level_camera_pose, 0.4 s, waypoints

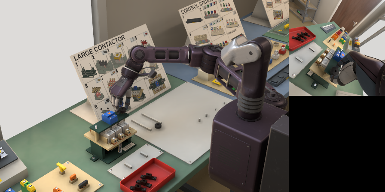R -83 848 1301, 1 100 0, -71 0 -71, 11, tips 13 23 105, 12 58 106, 5 36 62, -8 34 55, -18 33 50. Base. Camera 979, 0 52 85, 100 1 0
R479712575501600500429500429011t500500500i500500500m500500500r500500500l500500500 B500500500

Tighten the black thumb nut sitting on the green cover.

R479712575500600500443500418000t501516494i503482494m500500497r500500498l501500498
